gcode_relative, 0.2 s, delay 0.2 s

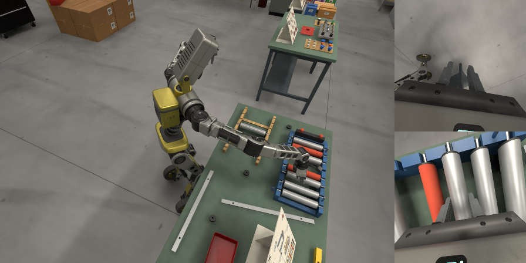R 527 -613 66, 24 -28 -93, -74 -67 0, 37. L 496 571 157, 1 0 -100, 100 -7 1, 34. Base. Camera -294 -943 1155, 28 61 -74, 92 -39 2

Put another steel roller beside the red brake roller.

T1 G91 G1 X0.3 Y-0.6 Z-3.3 A0.0 B0.0 C0.0 S0.0
